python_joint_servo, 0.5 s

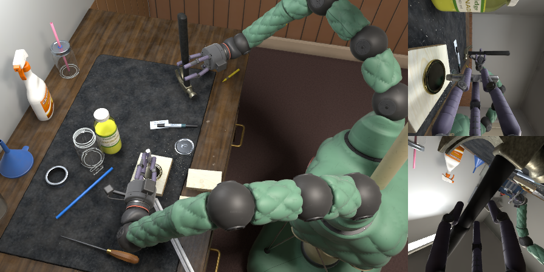R joints 12 46 9 87 93 65 150, 689 -58 126, 47 88 0, -44 23 -87, 53. L joints 38 45 6 81 68 85 158, 600 305 101, 43 -90 -3, 45 18 87, 22. Torso joints 50. Camera 141 778 1114, 29 -51 -81, -87 -50 0
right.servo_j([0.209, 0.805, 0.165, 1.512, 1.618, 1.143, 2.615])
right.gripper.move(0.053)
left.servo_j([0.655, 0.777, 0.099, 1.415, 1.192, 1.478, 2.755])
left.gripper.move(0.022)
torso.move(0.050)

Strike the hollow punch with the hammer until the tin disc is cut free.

right.servo_j([0.187, 0.752, 0.148, 1.532, 1.612, 1.126, 2.669])
right.gripper.move(0.066)
left.gripper.move(0.000)
